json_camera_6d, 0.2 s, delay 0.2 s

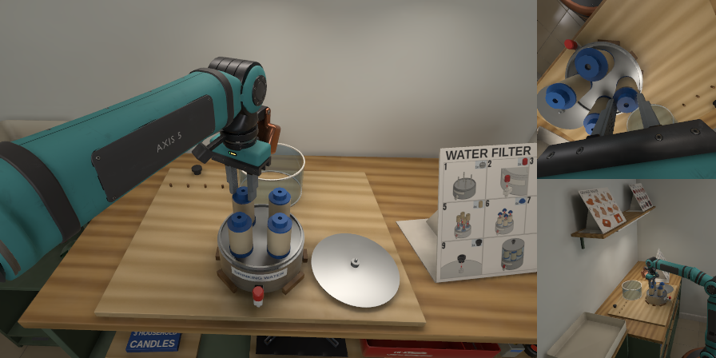R -54 25 599, -1 80 61, -87 -30 39, 36. Camera 573, 1 -79 -61
{"arm": {"position": [-0.054, 0.025, 0.599], "rotation": [-0.496, 0.525, -0.692, -0.869, -0.304, 0.391], "gripper": 0.036}}

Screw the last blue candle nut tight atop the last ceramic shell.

{"arm": {"position": [-0.054, 0.025, 0.599], "rotation": [0.547, 0.508, -0.665, -0.837, 0.331, -0.436], "gripper": 0.036}}
